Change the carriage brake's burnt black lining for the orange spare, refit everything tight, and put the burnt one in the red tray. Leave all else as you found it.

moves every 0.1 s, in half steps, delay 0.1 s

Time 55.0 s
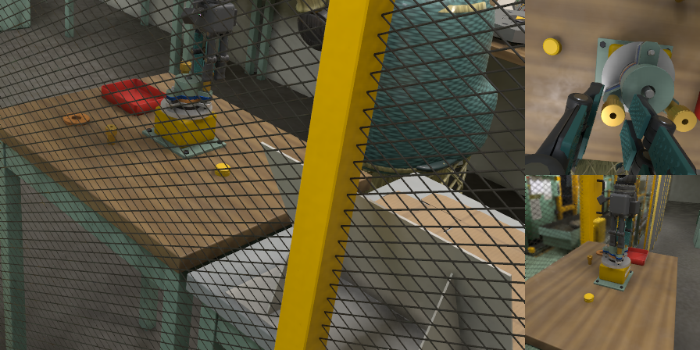C529 R486644625501600500463500593031e504533731

R501500498500620500500e605466458
R500500500500620500500
R502500501500618500500e607478450
R502498501500618500500
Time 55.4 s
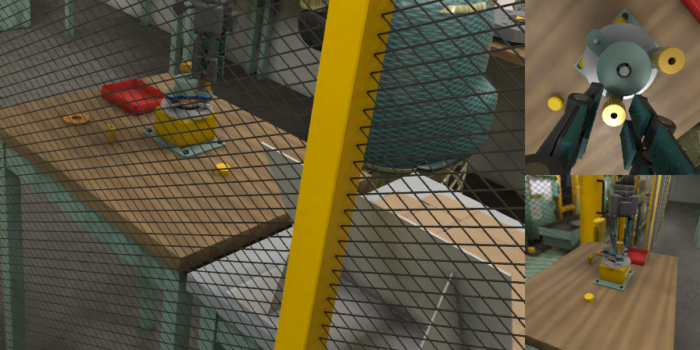C529 R487644625501600500549500587031e527527721

R500498500500590500469e582494458
R501500498502500501500
R499500502502418501500e425506539
R499502502500384500500
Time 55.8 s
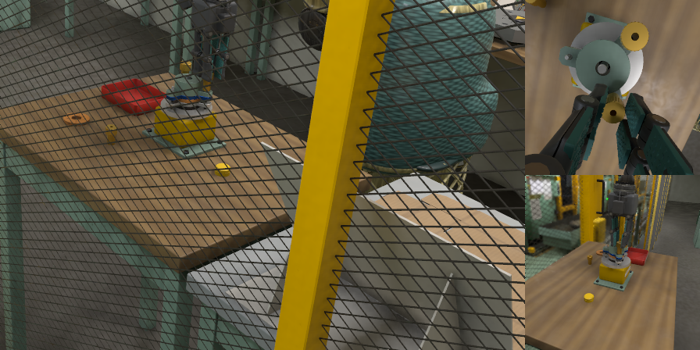C529 R487644625500600501557500582022e530527720

R500500500500378500500e383522553
R501500498500378500500
R501500498499378497500
R499500497499378497500e386544541
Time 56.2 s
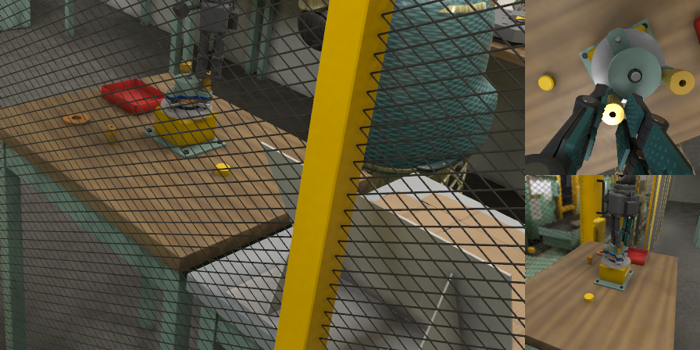C529 R487644625499600501472499596021e508532730

R499500497500378500500
R499500497498378499500e394554532
R501500498499378497500
R499500497499378497500e405564522
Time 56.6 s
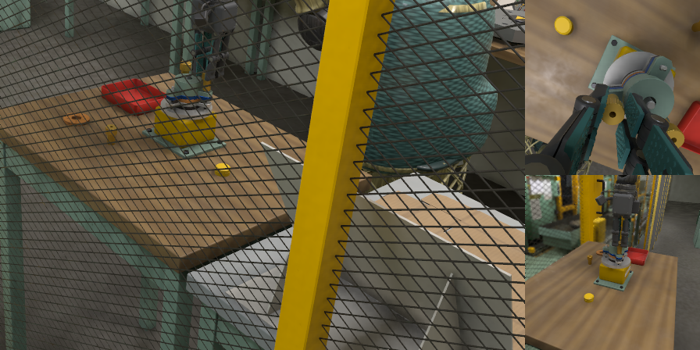C529 R486644625499600501408499538021e487542736

R501500498499378497500
R501500498498378499500e421564515
R501500498498378499500
R501500498501382498500e435562507
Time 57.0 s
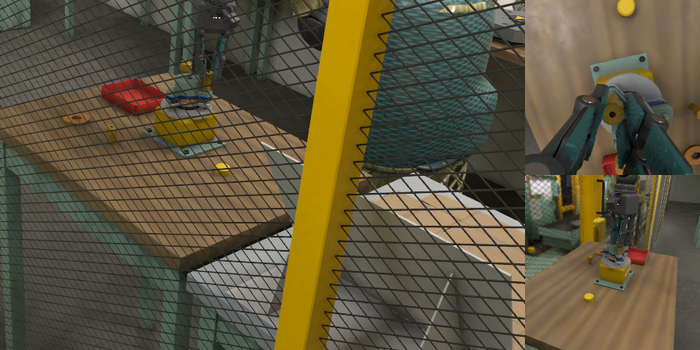C529 R486644625499600500413500451021e471555739

R501500498500384500500
R501500498501384498500
R501500498501384498500e451558500
R501500498498388499500
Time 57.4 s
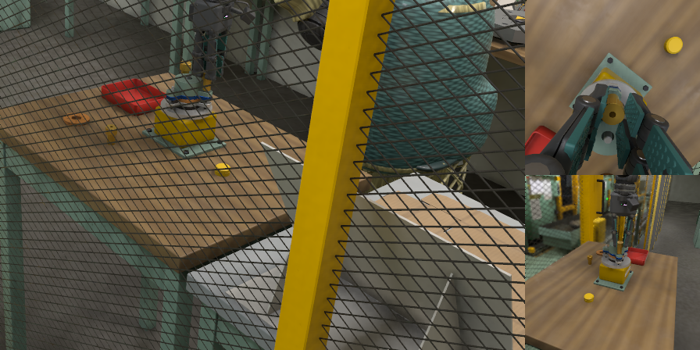C529 R486644625499600501480500402021e460566740

R501500498498390499500
R501500498500390500500e464548497
R501500498500390500500
R501500498501392498500
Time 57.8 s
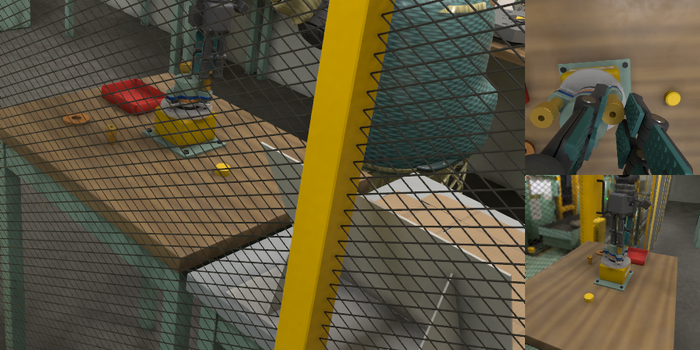C529 R486644625499600500558500419021e453576739

R500500500500392500500e473544495
R500500500500412500500
R500502500500454500500
R500502500500486500500
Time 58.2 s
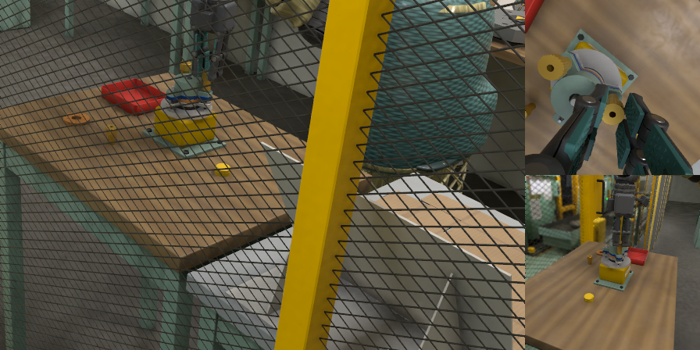C529 R486644624500600500594500466021e449582738

hold
hold
R500502500500546500514
R500502500500592500510e517470506
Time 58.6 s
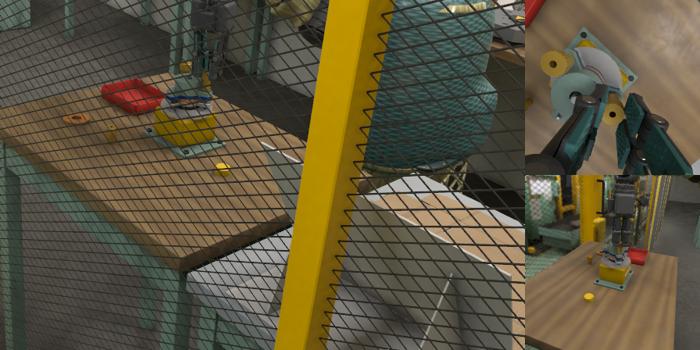C529 R486644624500600500589500455027e450581738

R503498499500608500500
R503498499498610499500e525460506
R500498500498608499500
R500498500500608500500e530458504
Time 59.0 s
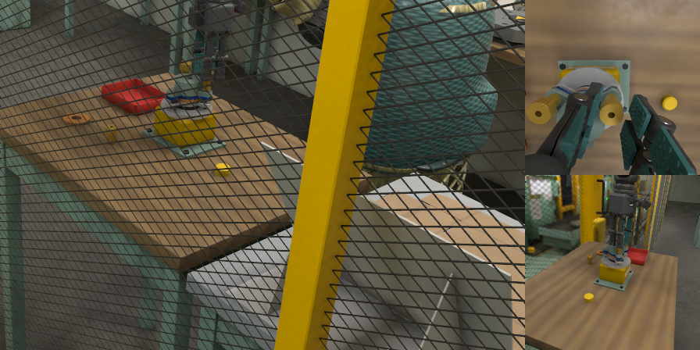C529 R486644625500600500529500404031e455572740

R503498499500610500500
R503500499500612500500e537454501
R500498500500614500500
R500498500500614500500e545450499
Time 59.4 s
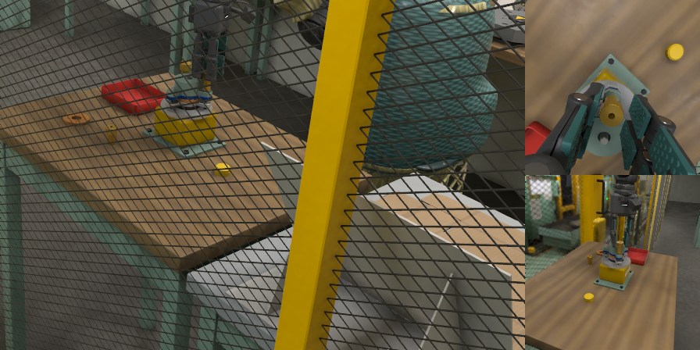C529 R486644625500600500448500414031e463562740

R501498498500614500500
R502498501500618500500
R500498500500620500500e562444493
R502498501500618500500
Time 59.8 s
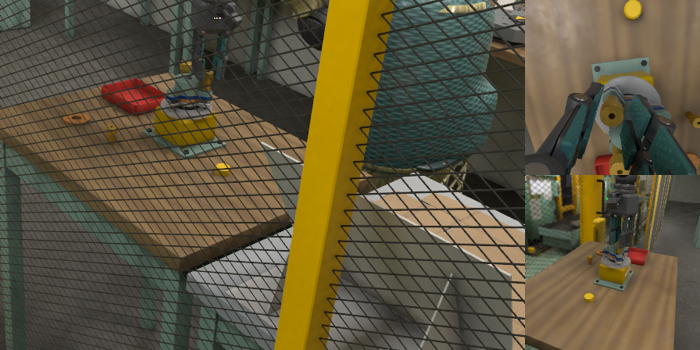C529 R487644625500600500401500485031e476551739

R500500500500618500500e571446487
R501500498500620500500
R501500498500620500500e586446477
R501498498500620500500
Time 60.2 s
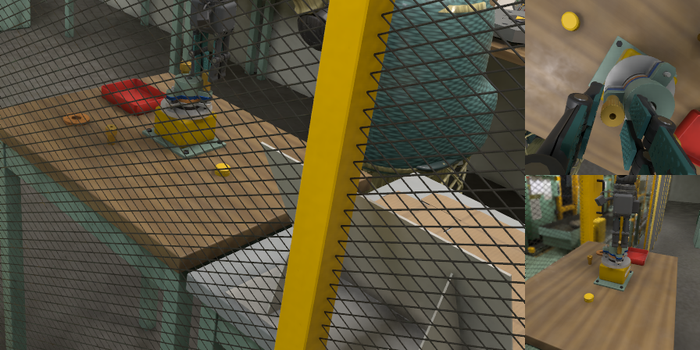C529 R486644624500600500426500567031e492539735

R502498501500620500500e598452470
R502498501499618502500
R500500500500620500500e603464462
R501500498500620500500
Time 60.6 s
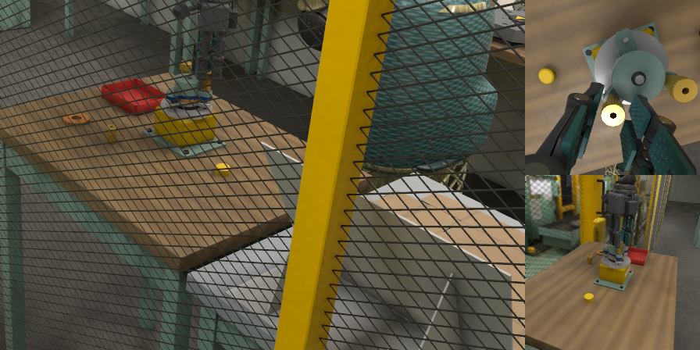C529 R487644625500600500506500600031e514530727

R501500498500620500500e606478452
R503498499500618500500
R500498500500588500469
R500500500499500502500e499500502
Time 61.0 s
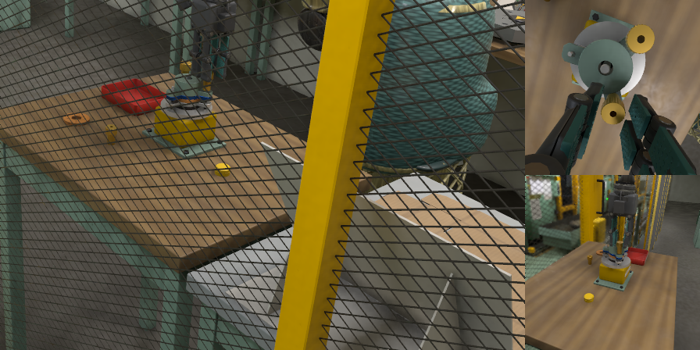C529 R487644624500600500577500564030e535526717

R499500502500420500500e424506540
R496500502500384500500
R500500500500378500500e387522551
R501500498500378500500
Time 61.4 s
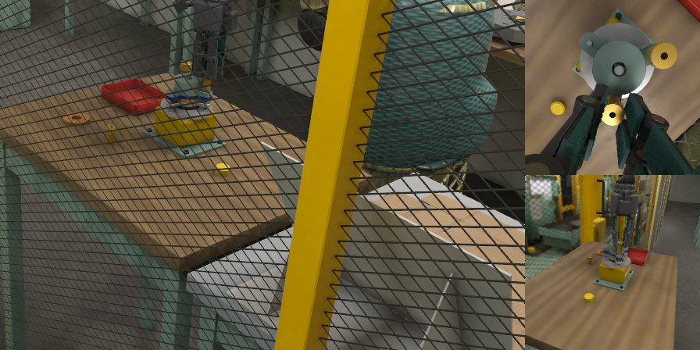C529 R486644625500600500516500599021e517529726

R501498498500380500500e387538544
R501498498500380500500
R501498498499378497500
R501498498499378497500e397556531
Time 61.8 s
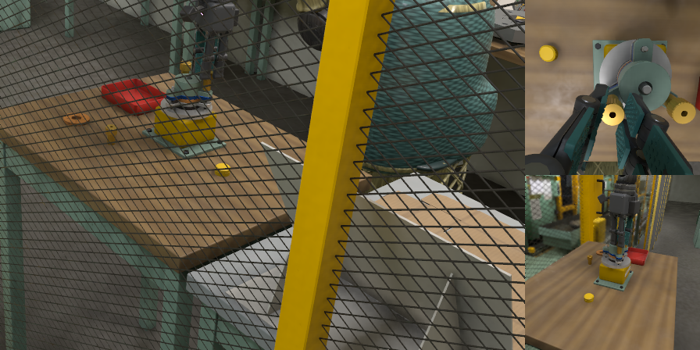C529 R486644625499600500433499574021e495537734

R501498498501380498500
R501498498499380497500e409562522
R501496498499380497500
R501496498499378497500e421564515
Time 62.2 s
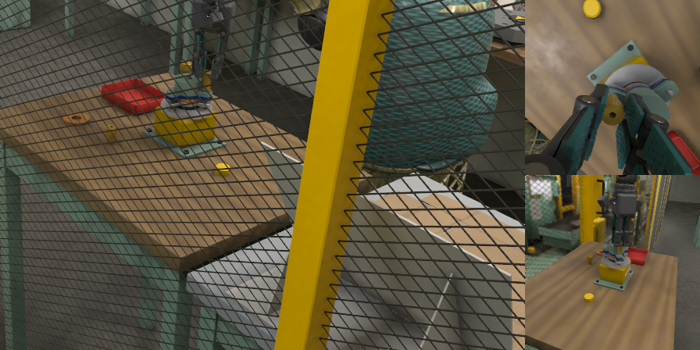C529 R486644625500600501400500494021e477549738

R501496498498380499500
R501496498498382499500e437560508
R501496498500384500500
R501496498500386500500e450556502
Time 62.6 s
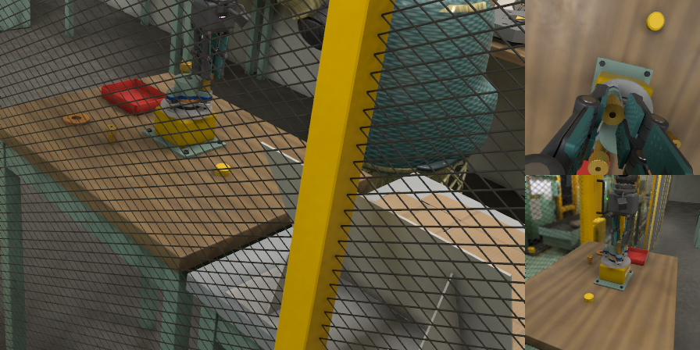C529 R486644625499600500441500419021e464561740

R501496498498386499500
R501496498499388497500
R501494498500388500500e463548499
R501494498500390500500
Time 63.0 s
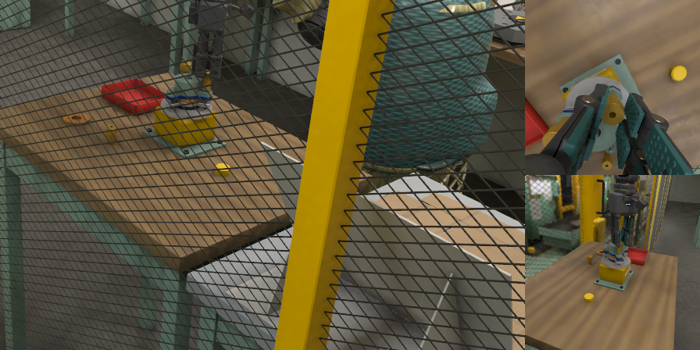C529 R486644625499600500521500402021e456572739

R501494498500390500500
R501494498500392500500e472544497
R500500500500392500500
R500502500501412498500
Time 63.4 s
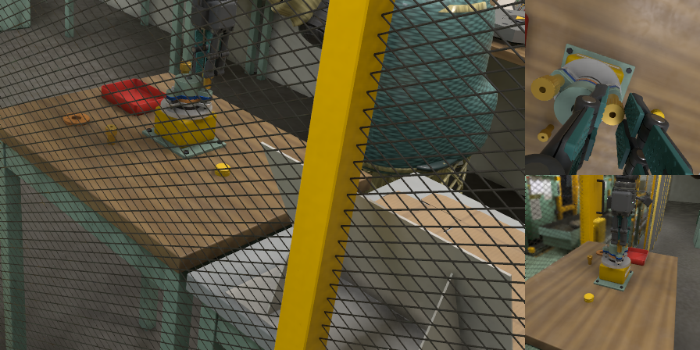C529 R486643624500600500586500448021e450581739

R502500501500454500500
hold
hold
hold
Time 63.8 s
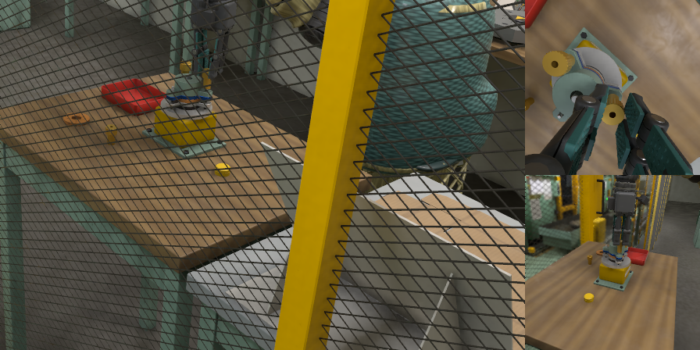C529 R486643625500600500594500467021e449582739

R501476498500520500500
R505452496500544500500e516472500
R520440491500572500500e529456494
R534448483500594500500e544440485
